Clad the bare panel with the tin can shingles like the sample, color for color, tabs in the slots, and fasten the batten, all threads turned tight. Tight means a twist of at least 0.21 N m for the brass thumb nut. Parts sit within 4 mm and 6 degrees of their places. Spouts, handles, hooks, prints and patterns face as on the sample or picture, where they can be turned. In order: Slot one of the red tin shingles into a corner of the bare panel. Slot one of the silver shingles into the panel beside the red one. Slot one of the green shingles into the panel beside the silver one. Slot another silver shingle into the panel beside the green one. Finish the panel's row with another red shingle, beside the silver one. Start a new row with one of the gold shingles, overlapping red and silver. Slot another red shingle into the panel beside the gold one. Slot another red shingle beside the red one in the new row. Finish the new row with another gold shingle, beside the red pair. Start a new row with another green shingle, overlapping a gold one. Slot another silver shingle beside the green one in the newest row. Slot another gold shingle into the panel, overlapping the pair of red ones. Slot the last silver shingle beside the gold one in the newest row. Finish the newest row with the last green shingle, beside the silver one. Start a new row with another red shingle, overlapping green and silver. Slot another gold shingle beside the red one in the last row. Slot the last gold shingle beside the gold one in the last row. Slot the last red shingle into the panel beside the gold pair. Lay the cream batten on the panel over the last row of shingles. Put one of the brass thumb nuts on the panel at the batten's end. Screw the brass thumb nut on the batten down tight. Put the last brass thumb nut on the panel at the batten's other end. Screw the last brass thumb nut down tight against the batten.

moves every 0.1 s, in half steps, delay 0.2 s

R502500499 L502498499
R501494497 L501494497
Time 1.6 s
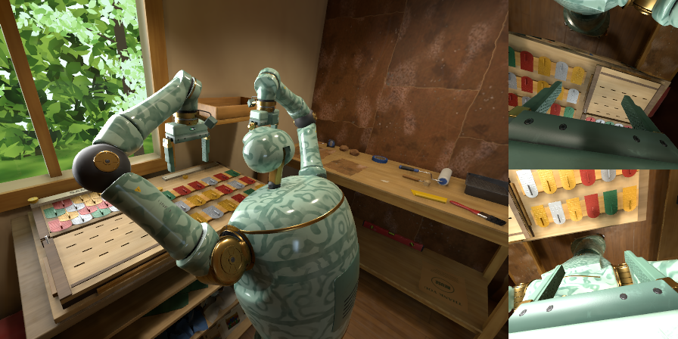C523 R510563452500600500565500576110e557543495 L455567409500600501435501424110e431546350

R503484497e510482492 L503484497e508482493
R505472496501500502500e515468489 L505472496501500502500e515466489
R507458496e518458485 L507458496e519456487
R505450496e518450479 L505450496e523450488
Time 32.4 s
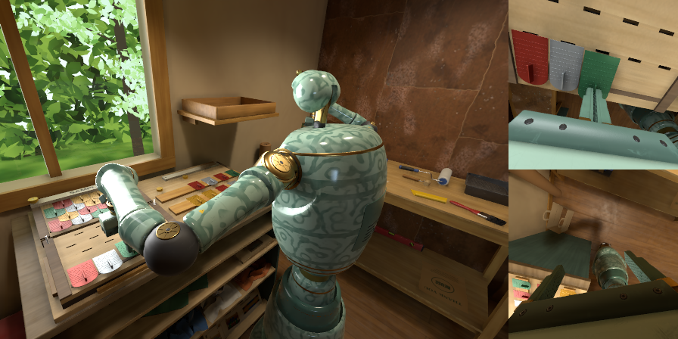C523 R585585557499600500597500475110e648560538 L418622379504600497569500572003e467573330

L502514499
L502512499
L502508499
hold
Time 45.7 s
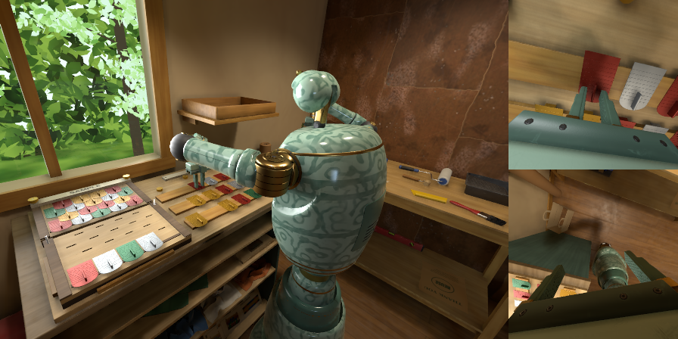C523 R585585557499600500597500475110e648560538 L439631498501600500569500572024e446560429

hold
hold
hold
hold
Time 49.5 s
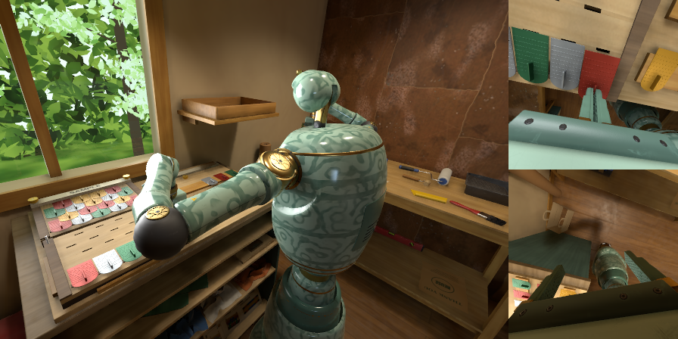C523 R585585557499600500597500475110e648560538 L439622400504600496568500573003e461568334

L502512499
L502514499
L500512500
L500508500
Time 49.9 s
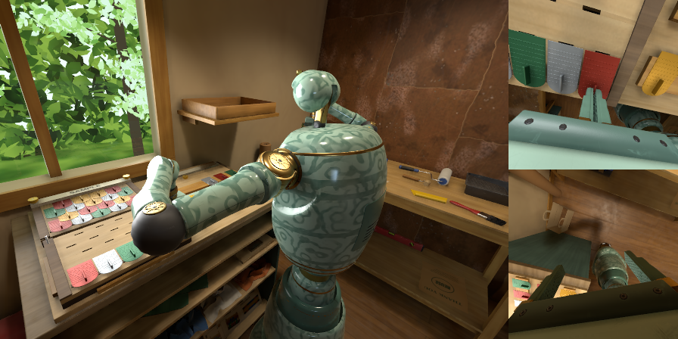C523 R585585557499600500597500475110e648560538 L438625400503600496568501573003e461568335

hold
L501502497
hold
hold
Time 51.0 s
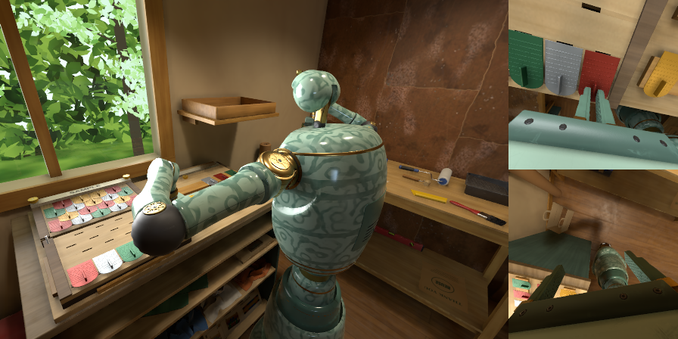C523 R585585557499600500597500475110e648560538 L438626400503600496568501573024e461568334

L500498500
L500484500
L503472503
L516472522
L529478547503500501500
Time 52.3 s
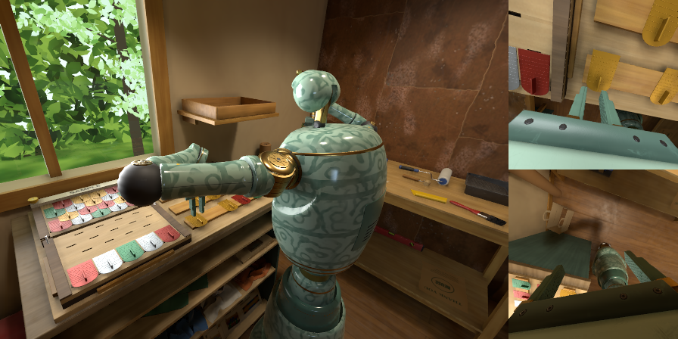C523 R585585557500600500597500475110e648560538 L455623428500600499569501572024e444555359

L500506500
hold
hold
hold
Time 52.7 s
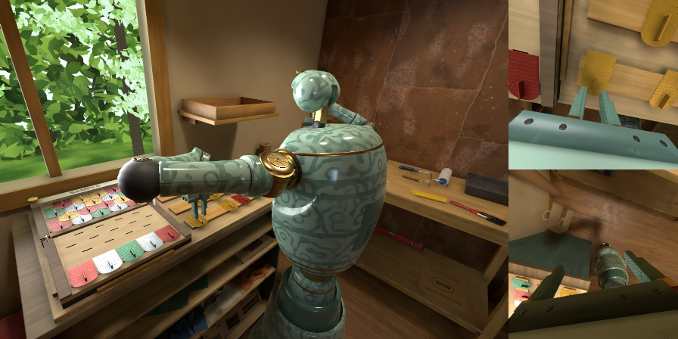C523 R585585557499600500597500475110e648560538 L456626428500600499569500573024e443556359

L502510499
L503520501502502499500
L501522502
L500520500
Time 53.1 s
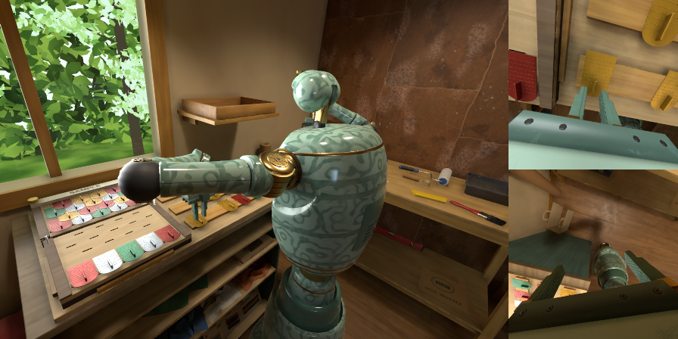C523 R585585557499600500597500475110e648560538 L456628429500600500569500572024e443557359

L500514500
L500508500
hold
L501500497
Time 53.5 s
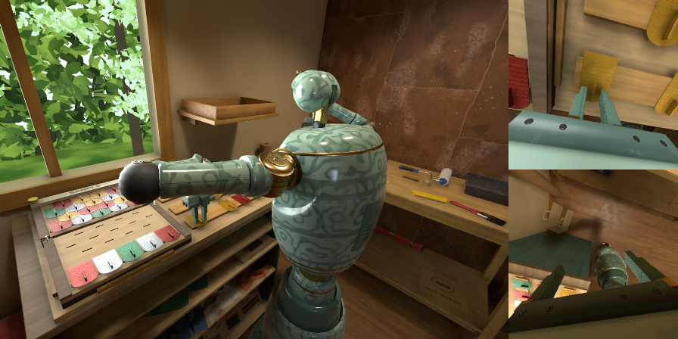C523 R585585557499600500597500475110e648560538 L456632429500600500570500572024e443558360

L501500497500500500476
hold
hold
L500498500
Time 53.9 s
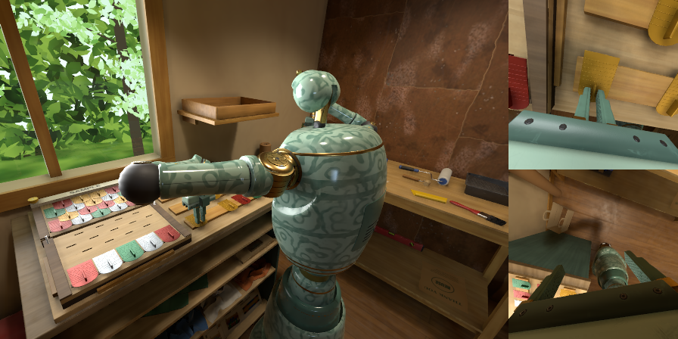C523 R585585557499600500597500475110e648560538 L456632429500600500570500572003e443558360

L500494500
L500478500
L496456495
L476440479
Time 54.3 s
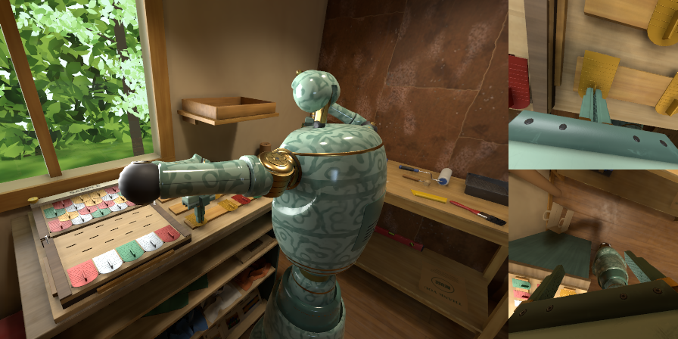C523 R585585557499600500597500475110e648560538 L456630429500600500569500572003e443557360

L456438458
L437460439497498499500
L425484428
L421498423
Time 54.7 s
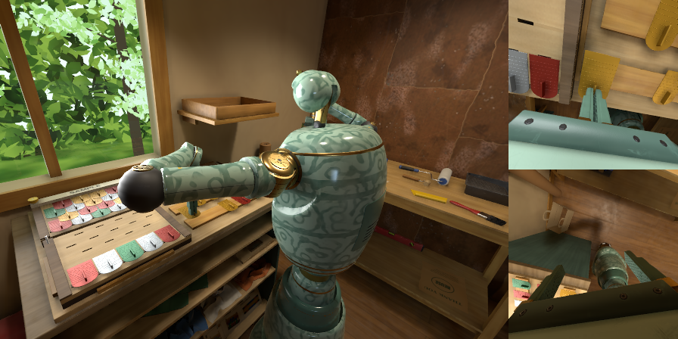C523 R585585557499600500597501475110e648560538 L447618420501600500569499572003e449558348

L419500424
L419500422496500499500
L419502422
L419502422
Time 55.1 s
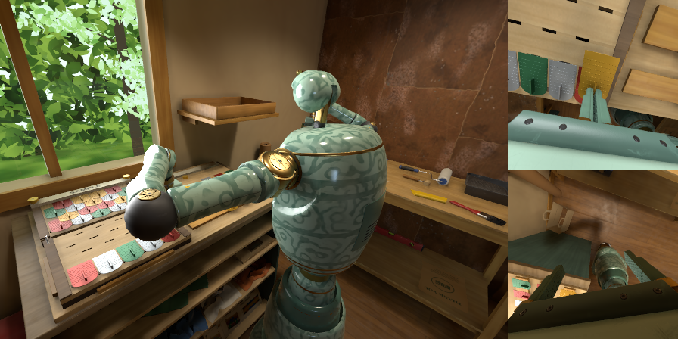C523 R585585557499600500597501475110e648560538 L429618404502600500569499572003e457565338

L418500420498500501500
L418500420e504506499
L420502421496500499500e498502505
L420500421
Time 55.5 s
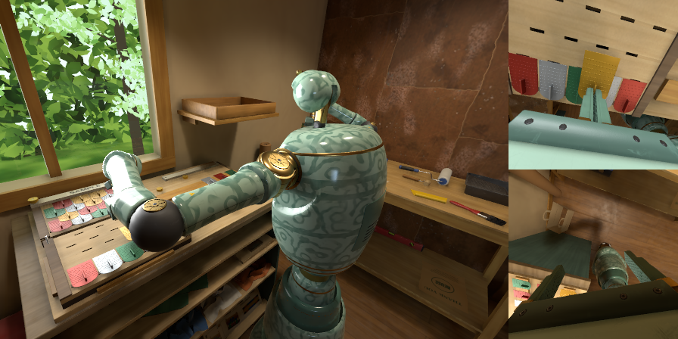C523 R585585557499600500597501475110e648560538 L412618387503600499569499572003e460566335

L424500427
L445512445
L468520469496500501500
L485518486
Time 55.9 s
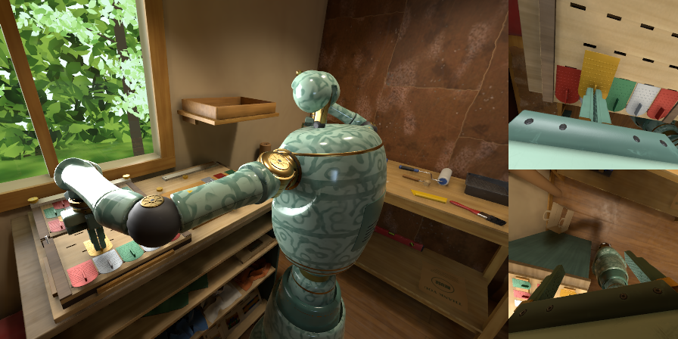C523 R585585557499600500597501475110e648560538 L397619372504600498569499572003e457565338

L494512496
hold
L500502500
hold
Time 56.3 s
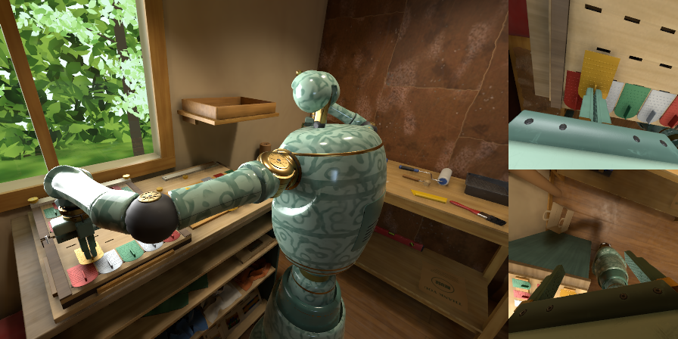C523 R585585557499600500597500475110e648560538 L394622370503600497569500573003e456564339

hold
hold
L499502503502500499500
L496504506503498501500
L498506505
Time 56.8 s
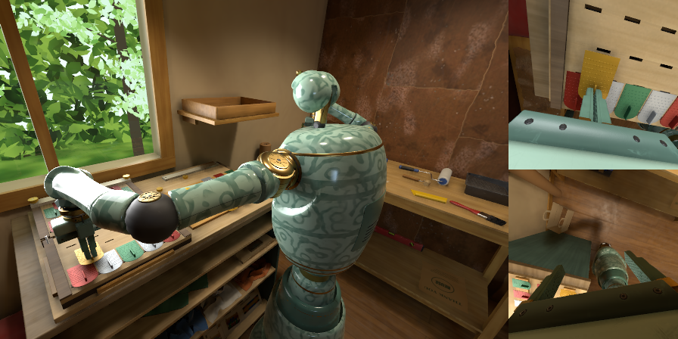C523 R585585557499600500597500475110e648560538 L394622371503600497569499572003e456564339

L501510502
L499514498
L499514498
L502512499
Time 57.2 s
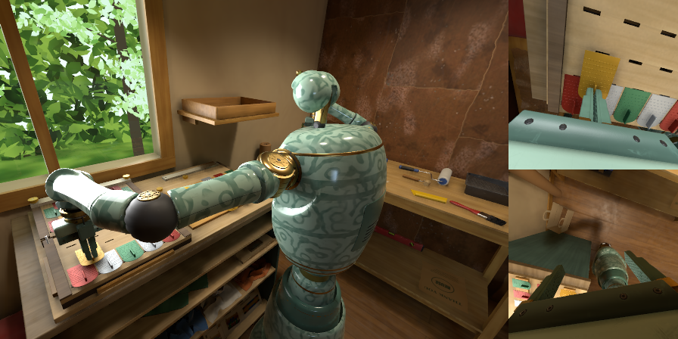C523 R585585557499600500597500475110e648560538 L394625371503600498568500573003e456564339

L502508499
hold
hold
L500498500
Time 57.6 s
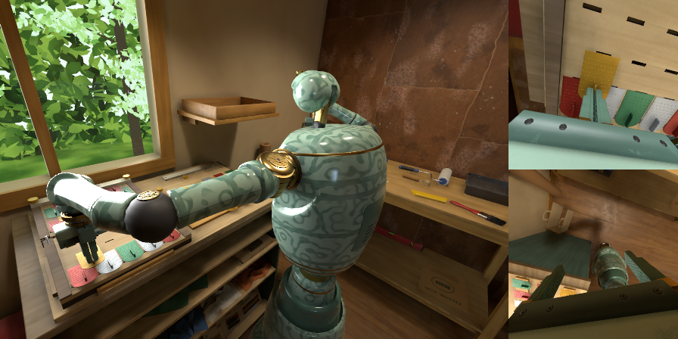C523 R585585557499600500597500475110e648560538 L394626371503600498568500573003e456564339

L500496500
hold
L500498500500500500521
hold
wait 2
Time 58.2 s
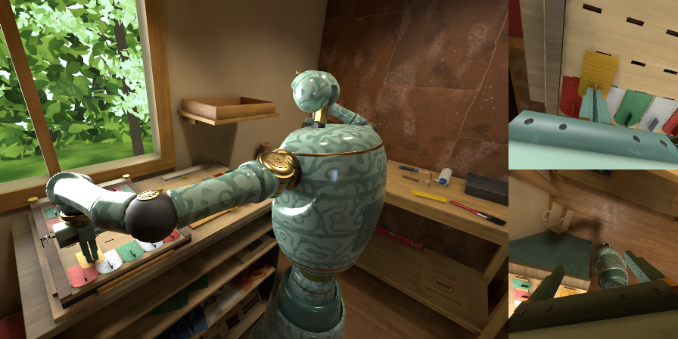C523 R585585557499600500597500475110e648560538 L394626372503600498568499573024e456564339

L502496499
L502484499
L503474503
L516474522
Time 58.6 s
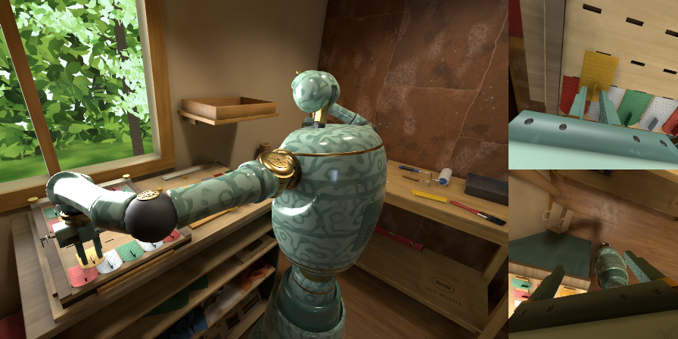C523 R585585557499600500597500475110e648560538 L394624371503600498568500573024e456564339

L530478545
L543488565
L552496579
L559500586502500499500
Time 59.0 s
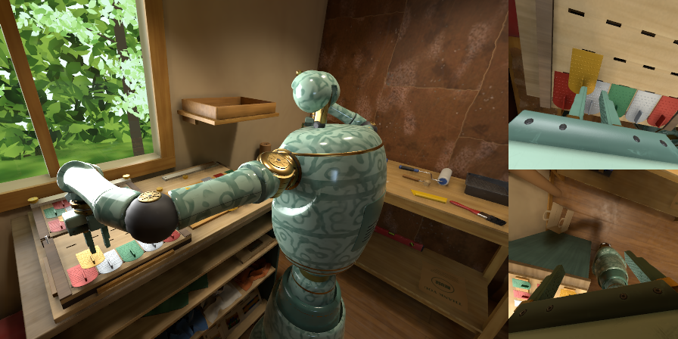C523 R585585557500600500597500475110e648560538 L400620380503600498568500573024e456564339

L559500586
L559500586
L559500588502502499500e477482527
Re501498497 L559500588e476476534
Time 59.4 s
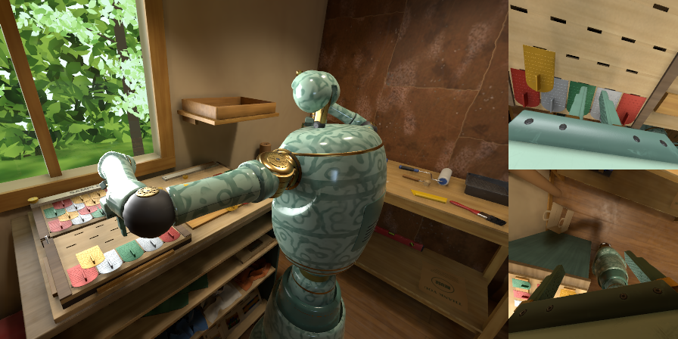C523 R585585557500600500597500475110e648560538 L412620399502600498568500573024e454563342

L561500585503500501500e469474540
L559500586
L559498588
L559500588
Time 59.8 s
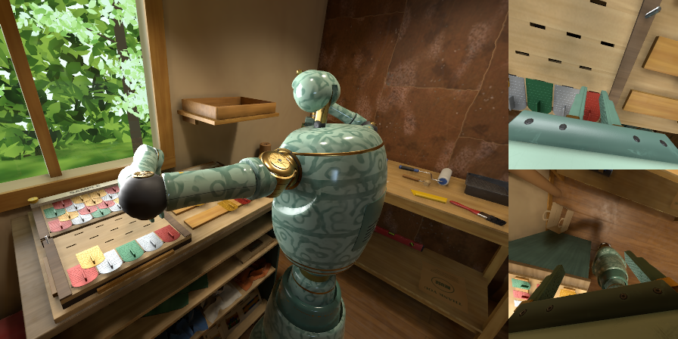C523 R585585557500600500597500475110e648560538 L425620418501600498569500573024e447557351

L559500588
L559500588502500499500
L559500588
L559500586e481482587
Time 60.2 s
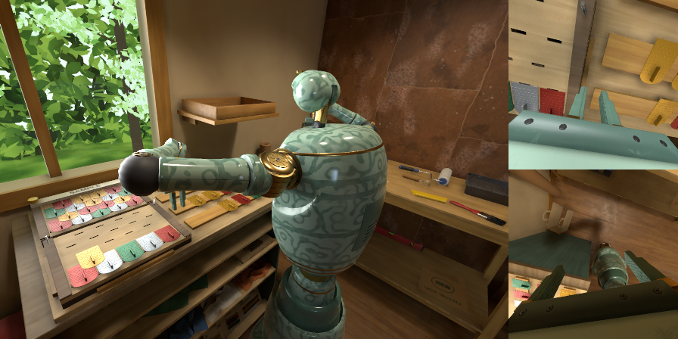C523 R585585557500600500597500475110e648560538 L438620438501600499569500573024e441553367

L559500588
L559500588503500501500
L558500588
L558500588
